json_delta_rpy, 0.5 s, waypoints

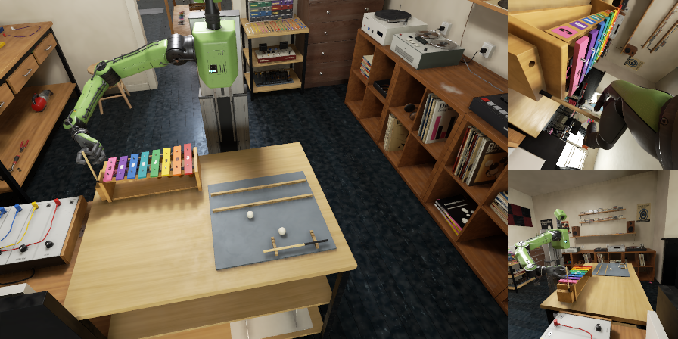R 489 -525 201, 98 -6 -21, 6 100 -2, 13, tips 17 27 106, 17 67 108, 7 43 70, -10 40 62. Base. Camera 1441 84 981, -74 3 -68, 7 100 -3

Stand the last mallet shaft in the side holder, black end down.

{"arm": {"position": {"x": -15.8, "y": -1.6, "z": 18.9}, "rotation": {"roll": 0.3, "pitch": -0.1, "yaw": 6.5}, "grip": 0.15, "thumb": {"thumb_x": -0.1, "thumb_y": -0.9, "thumb_z": 0.0}, "index": {"index_x": 0.0, "index_y": 0.6, "index_z": -0.4}, "middle": {"middle_x": -0.6, "middle_y": 1.1, "middle_z": 3.4}, "ring": {"ring_x": 0.0, "ring_y": 0.3, "ring_z": 3.4}}}
